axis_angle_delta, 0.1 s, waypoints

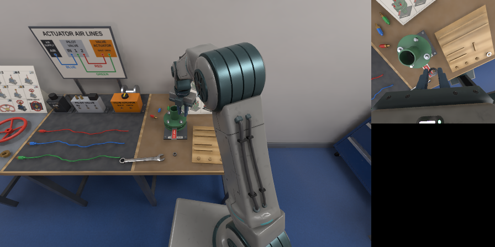R 528 252 214, 0 0 -100, -30 -96 0, 23. Base. Camera 1 161 741, 65 10 -75, 14 -99 0

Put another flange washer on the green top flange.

position: 0.8 4.8 0.6; rotation: 0.00 0.00 -1.00 12.0; gripper: 2.0
base: 0.0 0.0 0.0
